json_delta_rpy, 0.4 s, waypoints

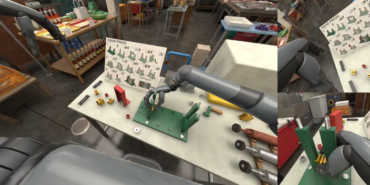R 390 15 887, -71 12 -69, 14 99 2, 28, tips 17 25 123, 26 70 125, 6 69 124, -14 65 121. L 395 435 1159, 0 0 -100, -100 0 0, 96, tips 17 13 122, 29 -106 123, 6 -107 125, -18 -107 121. Base. Head 14 50. Camera 125 19 1312, 62 16 -77, 25 -97 0

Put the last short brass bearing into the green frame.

{"right": {"position": {"x": -0.2, "y": -0.5, "z": 10.4}, "grip": 0.32, "thumb": {"thumb_x": 0.0, "thumb_y": -1.5, "thumb_z": 0.0}, "index": {"index_x": 0.0, "index_y": 1.3, "index_z": 0.0}, "middle": {"middle_x": 0.0, "middle_y": 1.3, "middle_z": 0.5}, "ring": {"ring_x": -1.0, "ring_y": 6.6, "ring_z": 0.0}}}
